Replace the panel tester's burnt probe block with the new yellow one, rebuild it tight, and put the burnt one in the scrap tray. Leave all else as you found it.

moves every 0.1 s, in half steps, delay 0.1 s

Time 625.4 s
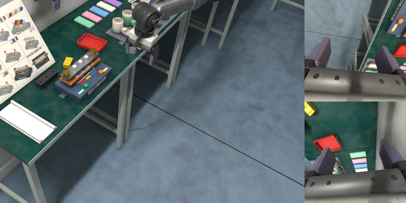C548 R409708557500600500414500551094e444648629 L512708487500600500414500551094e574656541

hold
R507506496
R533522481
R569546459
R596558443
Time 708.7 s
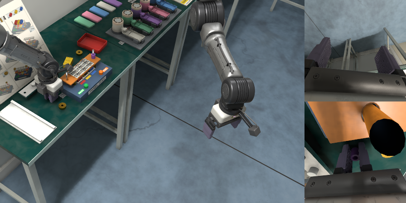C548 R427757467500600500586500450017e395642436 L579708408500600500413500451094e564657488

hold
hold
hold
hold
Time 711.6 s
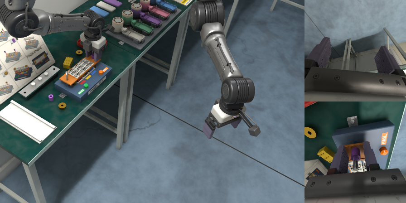C548 R462742517500600500586500450032e413659464 L579708408500600500413500451094e564656488

hold
hold
hold
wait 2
R500474500
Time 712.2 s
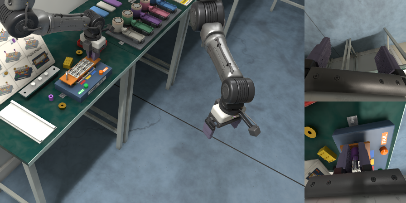C548 R462742517500600500586500450017e412659464 L579708408500600500413500451094e564656488

R500448500
R498432500
R503432505
R523462530e514506519
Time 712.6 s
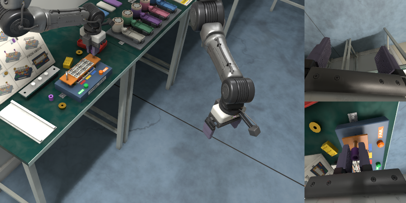C548 R462732517500600501586500450017e409657462 L579708408500600500413500451094e564656488

R544504560e549522549
R562544579e573530572
R566572586e587526584
R563588583
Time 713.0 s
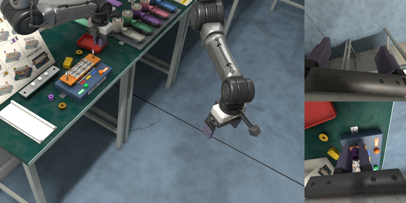C548 R471732528500600500586500450017e417661471 L579708408500600500413500451094e564656488

R557592574
R540582555
R524566534
R509546514
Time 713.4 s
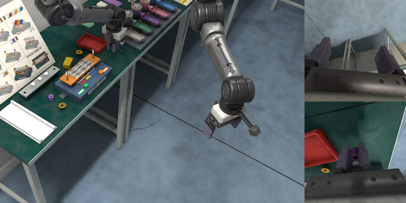C548 R482749543500600500586500450017e437663489 L579708408500600500413500451094e564656488

R503528503
R500514500
R500506500500500500517
hold
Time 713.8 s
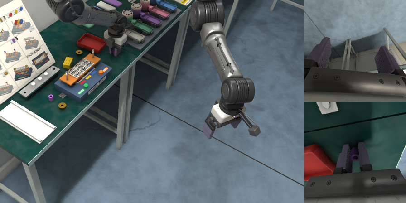C548 R484758546500600500586500450017e443662494 L579708408500600500413500451094e564656488

hold
hold
hold
hold
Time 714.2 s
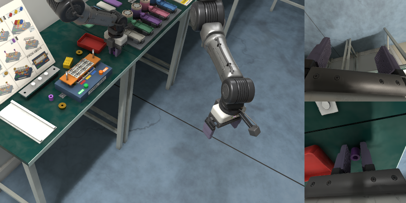C548 R484758546500600500586500450028e444662494 L579708408500600500413500451094e564656488

hold
hold
R500474500
R500442498500500500540
R492416491e449504462
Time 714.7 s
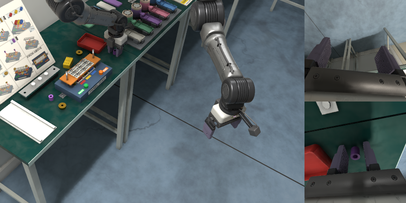C548 R484756546500600500586500450034e442663493 L579708408500600500413500451094e564656488

R486400481e441502453
R473400461e431500445
R459414441e425494436
R446436420e422488425
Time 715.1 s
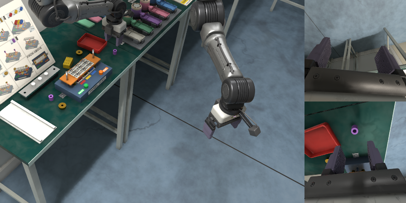C548 R481736542500600501586500450053e429663484 L579708408500600500413500451094e564656488

R439458409e425482416
R434480402e428474413
R432498400e433468414
R432516402e440464419
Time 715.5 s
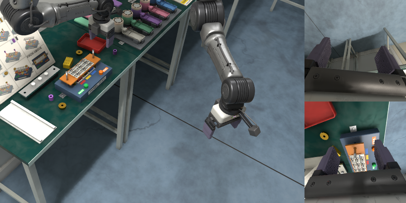C548 R470726526500600501586500450074e413659466 L579708408500600500413500451094e564656488

R437532407
R446554422
R458568439
R477564468
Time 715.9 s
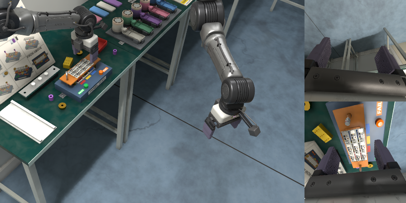C548 R455733503500600500586500450074e402652451 L579708408500600500413500451094e564656488

R494550489
R502536500
R500526502500500500473
R498514500
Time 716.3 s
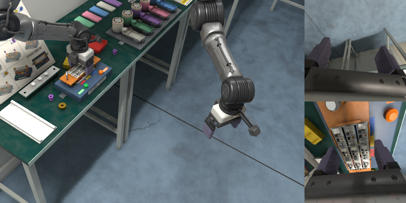C548 R452743499500600501586500450074e404653451 L579708408500600500413500451094e564656488

R500504500
hold
hold
hold
